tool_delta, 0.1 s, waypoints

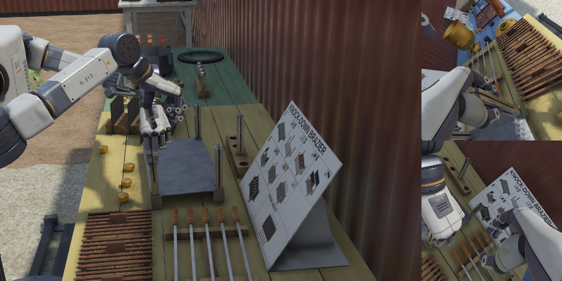R -121 440 1148, 0 100 0, 85 0 53, 36, tips 15 21 124, 24 72 125, 6 72 125, -10 40 66, -21 39 60. L -167 576 1233, 5 100 -3, -22 4 97, 15, tips 14 -32 124, 23 -61 126, 7 -62 125, -11 -43 56, -22 -42 51. Base. Camera 732, -1 39 92, 100 2 0

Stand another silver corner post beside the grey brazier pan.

R501500500500500501501t500499500i500500500m500501500r500500500l500500500 L499499503499501500486t503481493i499510497m499509496r501501499l501501500 B500500500
